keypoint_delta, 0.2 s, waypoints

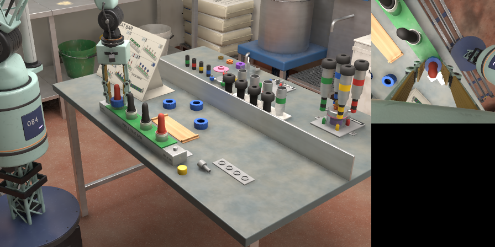R -288 842 1803, 0 100 1, -100 0 10, 55. Base. Camera 939, 0 47 88, 100 0 0

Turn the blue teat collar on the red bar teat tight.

R501500499489500474511500522 B500500500
